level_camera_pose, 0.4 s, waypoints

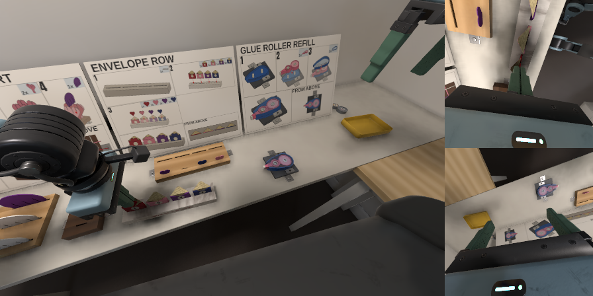R 327 122 287, 0 100 0, -97 0 -23, 110. L -222 347 123, 0 100 0, 25 0 -97, 1. Base. Camera 1224, 0 77 63, 100 0 0
R582531322500600500403500477110 L444587281500600500525500403001 B500500500

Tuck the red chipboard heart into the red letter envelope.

L445588280501600500525500403000 B501500500
